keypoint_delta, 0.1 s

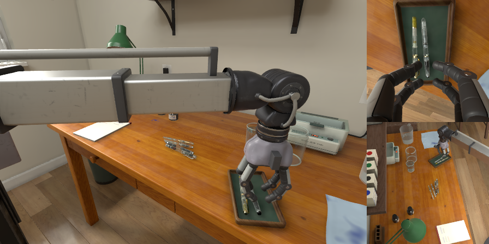R 178 338 346, 0 100 0, 99 0 -11, 18, tips 18 -17 147, 18 16 146, -18 17 146, -18 -16 146. Camera 392, 0 41 91, 100 1 0

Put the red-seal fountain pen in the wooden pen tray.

R492500512504500497495500502t500502499i500500500m500499499r500501500
